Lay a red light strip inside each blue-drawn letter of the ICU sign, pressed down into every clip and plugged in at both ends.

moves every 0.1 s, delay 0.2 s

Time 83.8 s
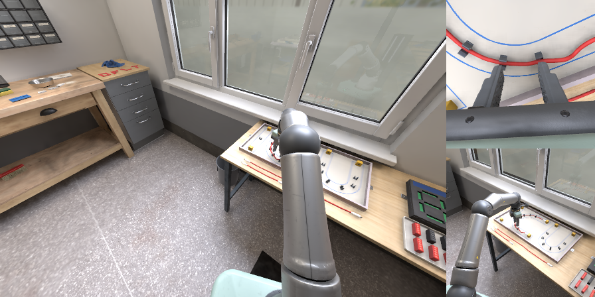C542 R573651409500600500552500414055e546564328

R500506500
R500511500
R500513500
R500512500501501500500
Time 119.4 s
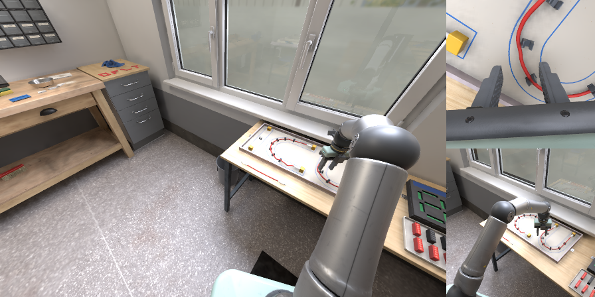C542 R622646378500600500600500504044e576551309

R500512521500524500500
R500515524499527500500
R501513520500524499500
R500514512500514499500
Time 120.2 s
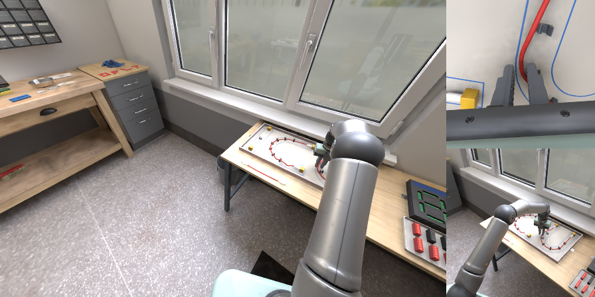C542 R622655388500600500593500464015e576562319

R500502500500500500492
hold
hold
hold
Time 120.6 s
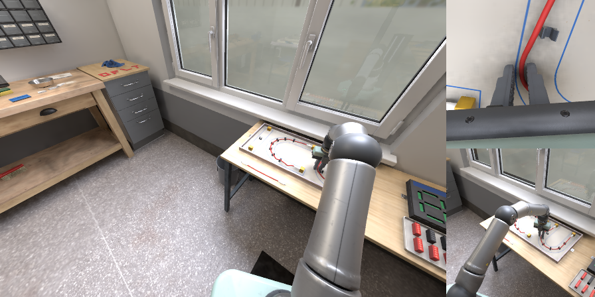C542 R622659388500600500593500464007e576564320

R501499500
R501491500500500500497
R501483500500502501500
R505487499498508501500
R510496498496515502507
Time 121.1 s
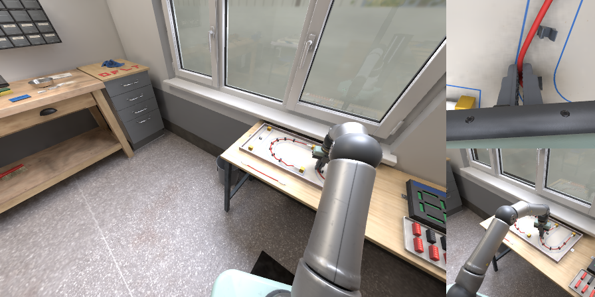C542 R622658388500600500593500464005e576563319

R511500498496517503500
R510500498497515502500
R506503500498509501500
R503506501499504500500
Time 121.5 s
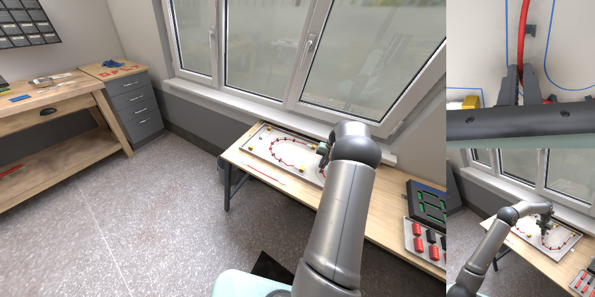C542 R626654388497600496585500447005e578566320

hold
hold
hold
R500506500500501500500
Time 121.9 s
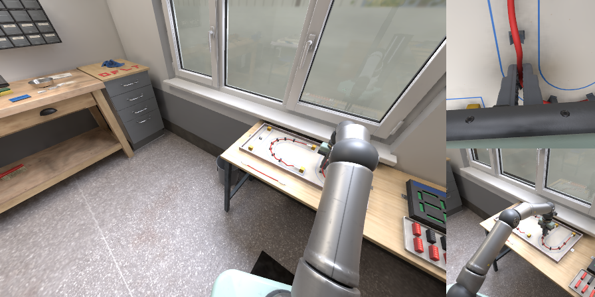C542 R628656388496600494580500439005e580570321

R500511500500500500500
R499509500500494500500
R497502500500488500500
R497499500500486500500
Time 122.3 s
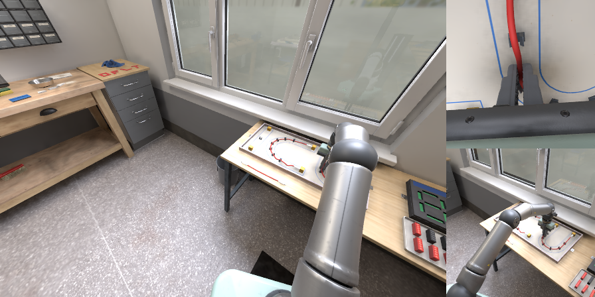C542 R628658388496600494579500439005e580570322

R497500500500486500500
R497500500500487500500
R498500500500488500500
R498500500500492501500
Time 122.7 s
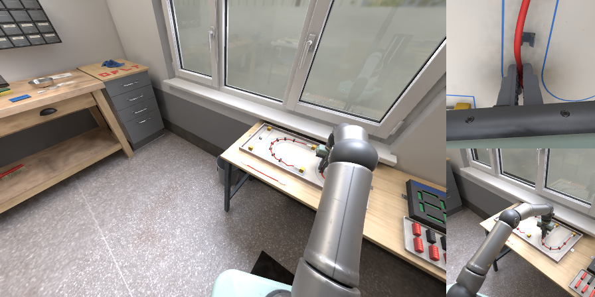C542 R626659388497600493590500456005e580570322

R499500500500497501510
R499500500500500500507
R500498500
R500488500
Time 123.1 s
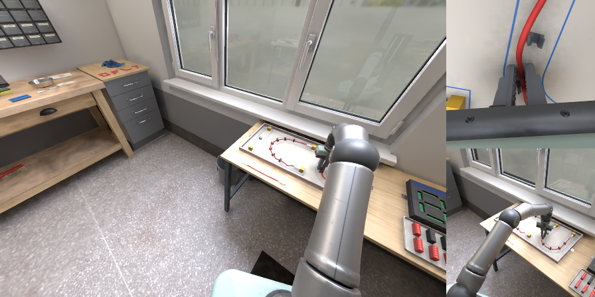C542 R626659388497600493595500468015e580569321

R501478501500501500531
R506477506502507499500
R510482511504513498500
R511486511504514498500
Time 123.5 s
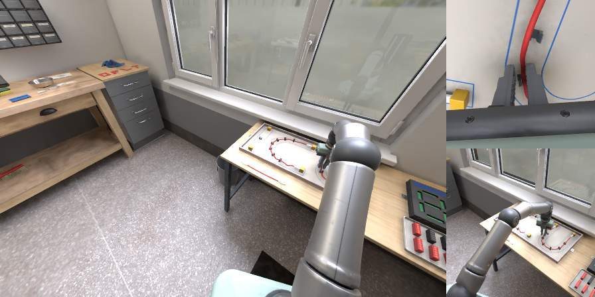C542 R626654388498600493594500467012e579568321

R509488509504512498500
R505494505502507499500
R501498502
hold
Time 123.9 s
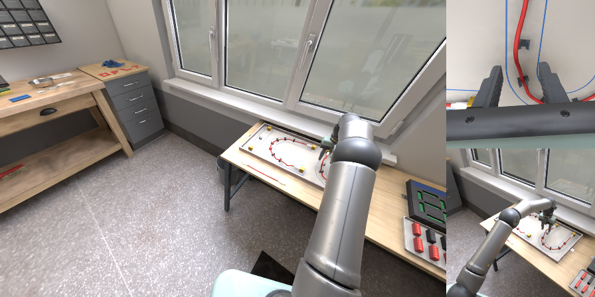C542 R630647392500600499586500449043e580568320

hold
R506503513500512500471
R511508524500522500500
R508517518500515500500
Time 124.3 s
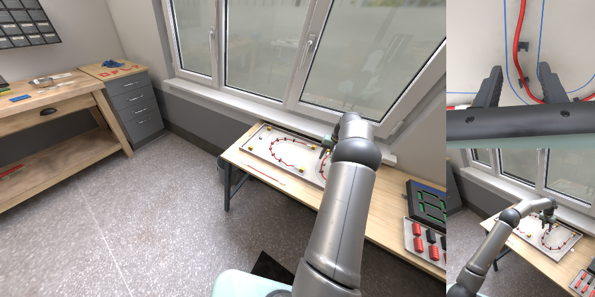C542 R630646393500600500585500448043e580568321

R502518505501505500500
R500511500
R500504500500500500492
hold
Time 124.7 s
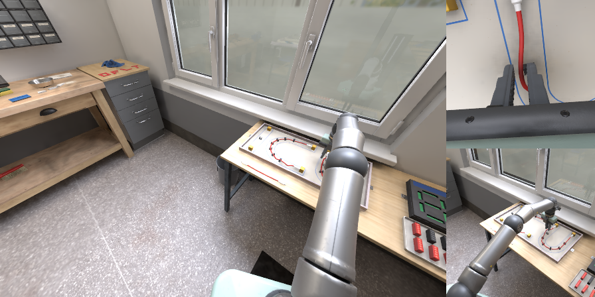C542 R633652400500600500572500431014e583581325

R501501500501499499500
R506502500504494497500
R510504499506490495497
R508506499505493496500
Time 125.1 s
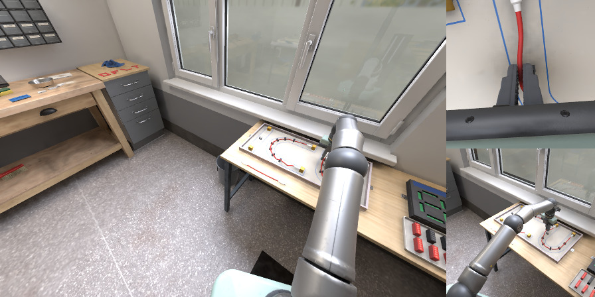C542 R634653400500600501573500431006e583581325

R503506500
R501504501500500499507
hold
R500501501500500500500
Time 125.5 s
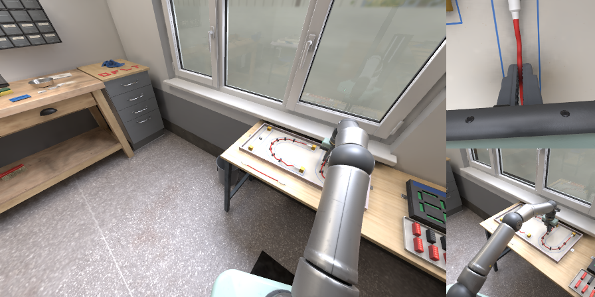C542 R636655399505600507579501439005e583576323

hold
hold
hold
R501506500
R500511501500499500500
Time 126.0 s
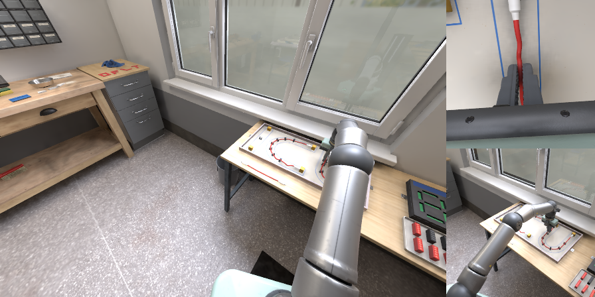C542 R636655399505600507579500439005e582576324

R499510501500493500500
R499506501500487500500
R499503501500485500500
R498501501500485500500
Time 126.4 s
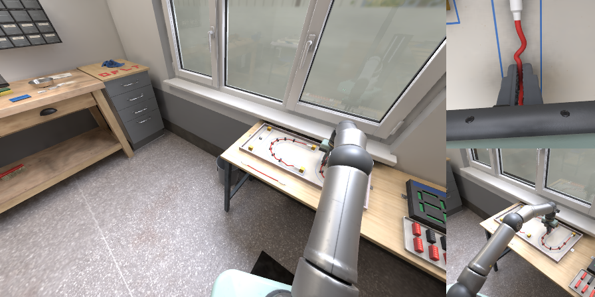C542 R636658400505600507582500442005e583577324

R498501501500484500500
R498500501500484500500
R498500501500485500500
R497500501500485500500
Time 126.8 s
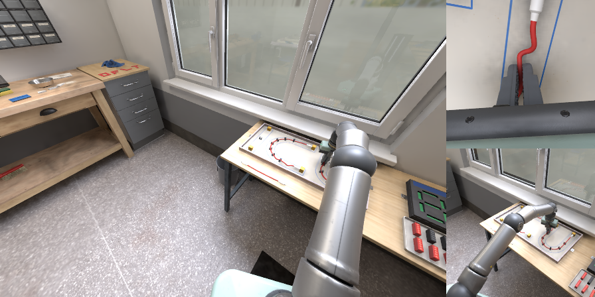C542 R635658400503600508593500463005e584577323

R497500501500484500500
R497500501500484500500
R496500501500485500500
R497500501500487500500
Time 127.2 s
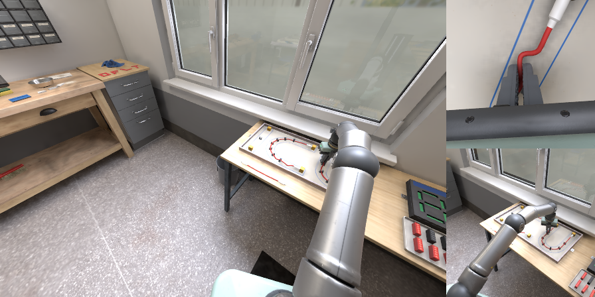C542 R635658400502600509599500487005e586577322

R497500500500492501500
R498500500500497501510
R498500500500499501508
R499500500500500500500
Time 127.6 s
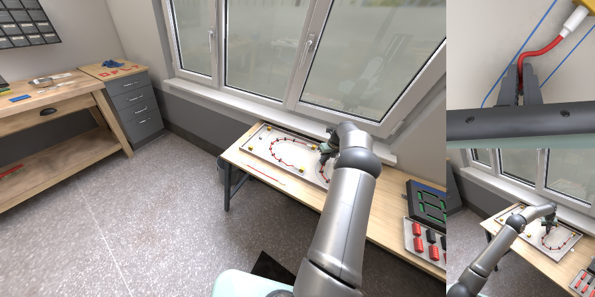C542 R634658401500600509600500505005e587577322

hold
R499498500
R500488500
R500479500499503500510
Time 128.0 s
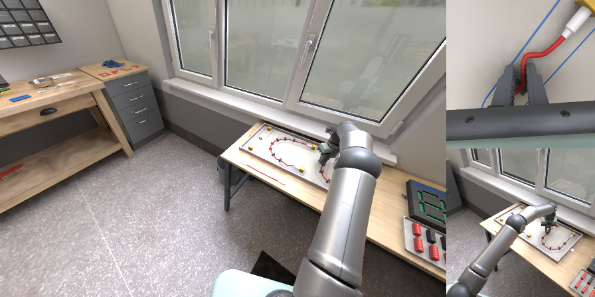C542 R634658401500600509600500506013e587577322

R500484499499515501500
R499494498499528503500
R500499496498539504500
R500498496498545503500
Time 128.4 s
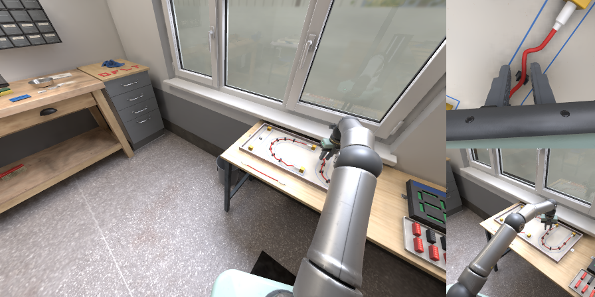C542 R634652400500600508599501490023e586575321

R499499496498547503500
R500498496498548503500
R500499496498548502500
R499498496498547502500
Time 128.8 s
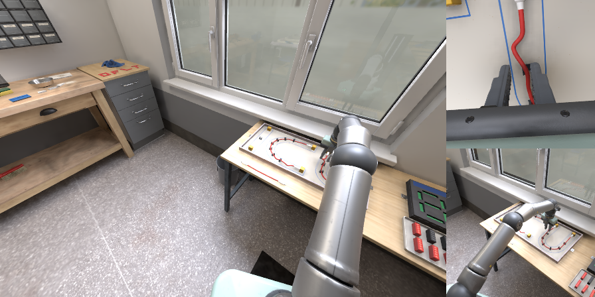C542 R634651399499600506570504429023e583575323

R500498496498547502500
R500499496498548501500
R500499496498548501500
R500498496499545501500
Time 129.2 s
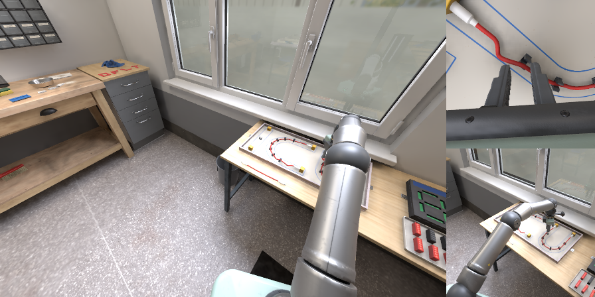C542 R633651397500600503504503400023e580575324

R500499497499537500500
R500498498499527500500
R500499499499514500500
R500500500
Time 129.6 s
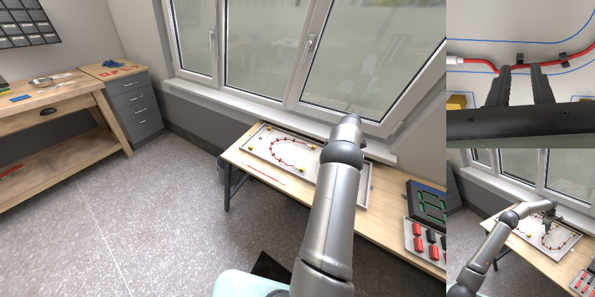C542 R633650395500600501445501416023e578575326

hold
R500500500500500500500
hold
R500501500500500500491
R501508500
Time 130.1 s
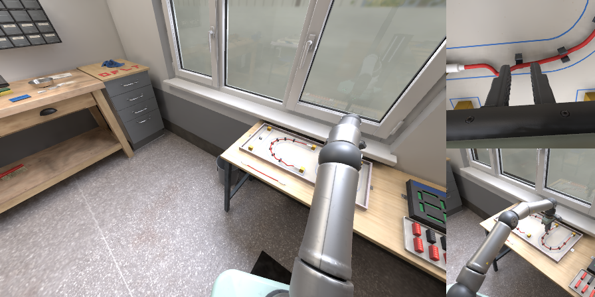C542 R633650395500600500439500421023e577576326

R501515500
R500517500
R500516501
R500510501
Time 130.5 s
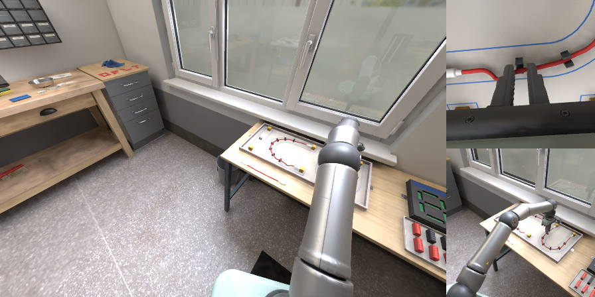C542 R633654395500600500439500421015e577577326

R499502500
R499490500
R498479498500498500500
R491483485500489500500e485472493
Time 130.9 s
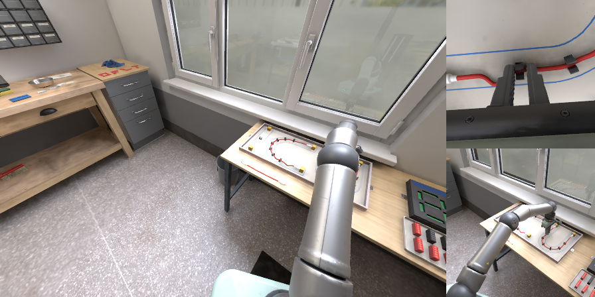C542 R633657395500600500439500421015e577579327

R482494472500479500500
R480498470500478500500
R484500476500483500500
R490507487499490500500
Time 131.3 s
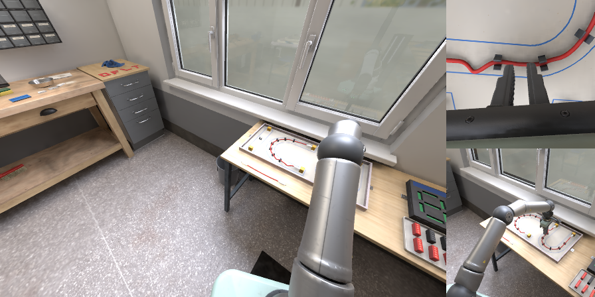C542 R628652387500600501457501410014e572567324

R497512496
R500515500
R501513500
R500508499
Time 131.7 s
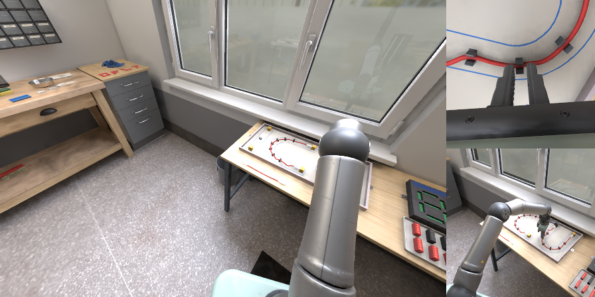C542 R625655383500600500468500405014e569561321

hold
hold
R500489500
R500479498500498500500
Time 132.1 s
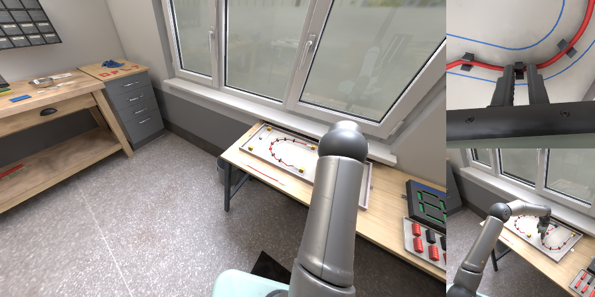C542 R625658383500600500468500405015e569562321

R501483489500484500500
R502495480500468500500
R503499476500461500500
R502499476500461500500
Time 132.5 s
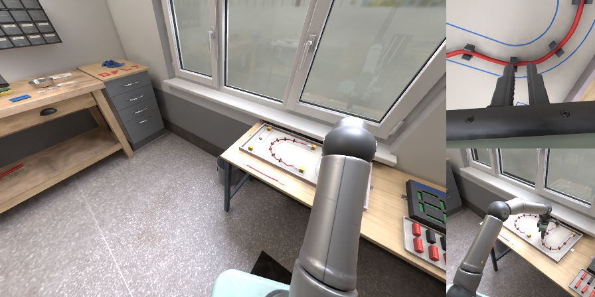C542 R625652379500600500485500401014e569558318

R502500479500466500500
R501501483500472500500
R501506490500484500500
R500512497499495500500
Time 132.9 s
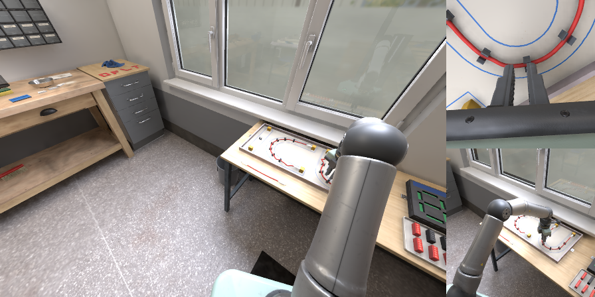C542 R626652369500600501539500408014e572550311

R500515500
R500513500
R500507500
hold
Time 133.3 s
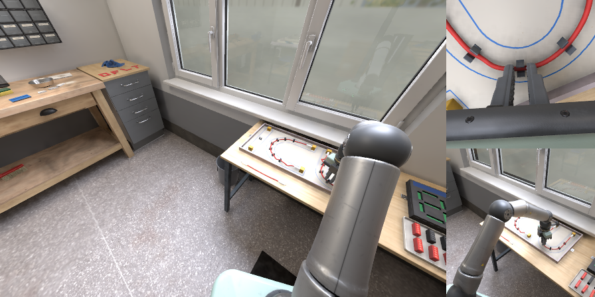C542 R626657368500600500548500412014e574551310

hold
R500489500
R501479499500497501500
R508483493501483500500
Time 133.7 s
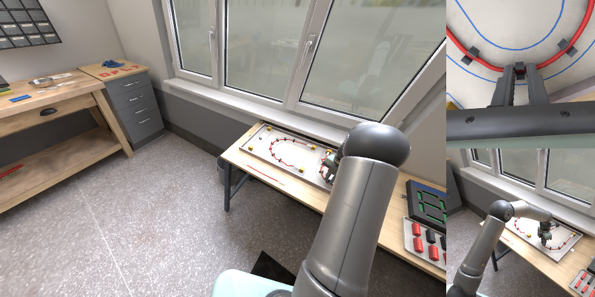C542 R626657368500600500548499412014e574552311

R516495487500469500500
R520499485500462500500
R520500485500461500500
R518500486500465500500
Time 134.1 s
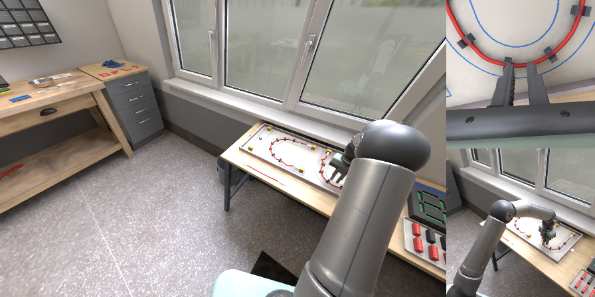C542 R631652364500600500574500432014e576549306

R514501489500472500500
R508506494500484500500
R503512498
R500515500
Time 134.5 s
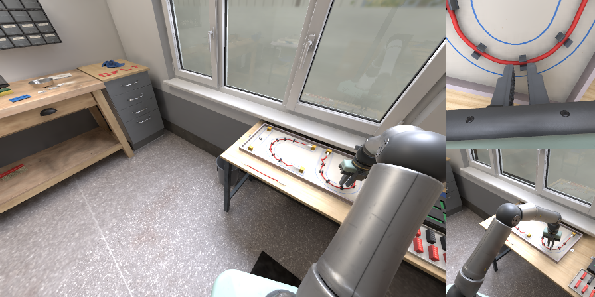C542 R638652358500600500597500474014e584548301

R499513500
R499508500
hold
hold
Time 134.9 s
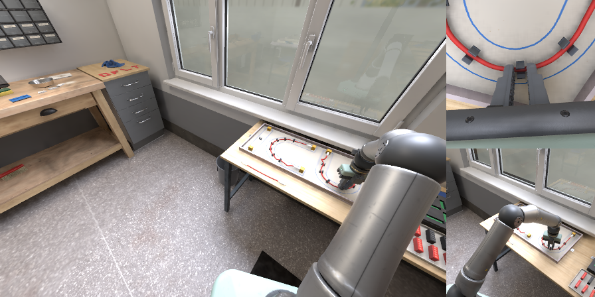C542 R638658358500600500597500476014e586551302

R500489500
R502479500500497500500
R511483502500483500500
R520495504500468500500
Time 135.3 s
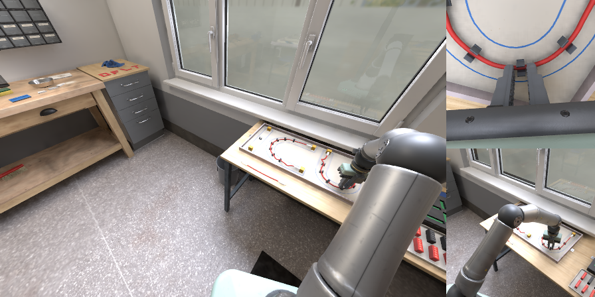C542 R638654358500600500597500476014e585550301

R525500504500462500500
R524500504500462500500
R522500503500465500500
R518501503500472500500
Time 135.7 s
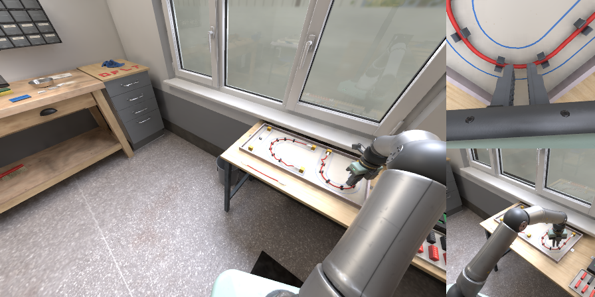C542 R647651360500600500597500523014e591553299

R510506502500484500500
R503513501
R500514500
R500513499
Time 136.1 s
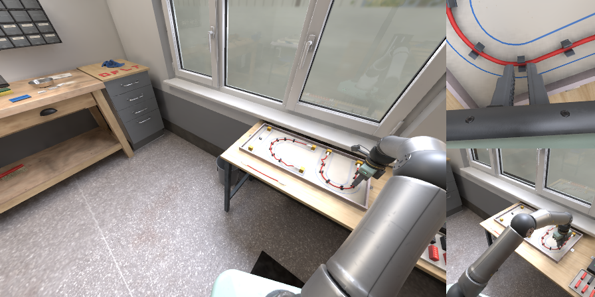C542 R653654361499600500583501555014e598558299

R500508500
hold
hold
R500490500
